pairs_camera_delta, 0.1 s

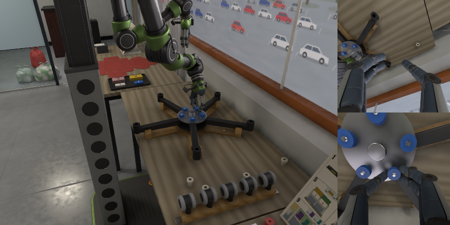R 153 -28 1320, 2 87 50, -45 -44 78, 23, tips 0 -22 145, 12 19 146, -12 19 146. L 99 -391 1421, 3 87 50, 30 -49 82, 36, tips 0 27 145, 12 -25 146, -12 -26 146. Base. Camera 740, -3 -86 -50

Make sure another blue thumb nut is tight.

R: position x=+0 y=+1 z=+0 grip=-20 thumb thumb_x=+0 thumb_y=+31 thumb_z=-16 index index_x=+0 index_y=-22 index_z=-9 middle middle_x=+0 middle_y=-22 middle_z=-10 | L: position x=+0 y=+0 z=+0 thumb thumb_x=+0 thumb_y=+0 thumb_z=+0 index index_x=+0 index_y=+0 index_z=+0 middle middle_x=+0 middle_y=+0 middle_z=+0 | base forward=+0 left=+0 turn_left=+0.0
